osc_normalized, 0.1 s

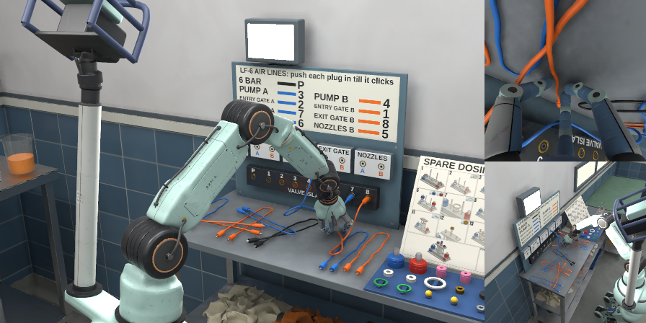R 641 -11 880, 46 20 -87, -33 94 5, 16, tips 0 -32 146, 7 3 146, -7 5 147. Base. Camera -728 -995 1677, 67 67 -32, 70 -71 -3

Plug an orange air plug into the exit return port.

[0.000, 0.000, 0.000, 0.000, 0.000, 0.000, 0.81, 0.000, 0.019, 0.002, -0.006, -0.003, 0.001, 0.013, -0.011, -0.002, 0.000, 0.000, 0.000]
